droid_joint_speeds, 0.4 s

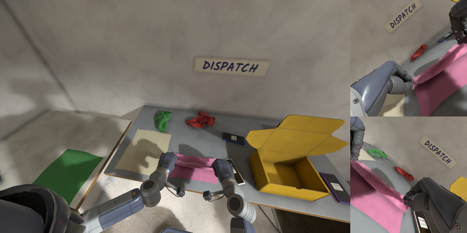R joints 32 -24 -27 109 28 -26 -42, 451 -130 56, 50 10 -86, 85 15 50, 0, tips 14 42 125, 21 49 125, 3 50 126, -12 47 122, -28 49 109. L joints 88 30 -139 108 -44 -46 73, 446 79 57, 50 -8 -86, -85 15 -51, 0, tips 14 -44 124, 22 -52 126, 3 -48 124, -12 -47 122, -28 -49 109. Torso joints 616. Base. Head 10 42. Camera 114 15 684, 73 13 -67, 17 -98 0

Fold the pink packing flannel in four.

[-0.71, -0.08, 0.53, -0.13, 0.73, 0.48, -0.49, 1.00, 0.000, 0.000, 0.000, 0.000, 0.000, 0.000, 0.000, 0.000, 0.000, 0.000, 0.000, 0.000, 0.000, 0.000, 0.000, -0.07, 0.15, -0.28, -0.13, -0.60, -0.12, 0.71, 1.00, 0.000, 0.000, 0.000, 0.000, 0.000, 0.000, 0.000, 0.000, 0.000, 0.000, 0.000, 0.000, 0.000, 0.000, 0.000, -0.001, 0.000, 0.000, 0.000, 0.00, 0.00]
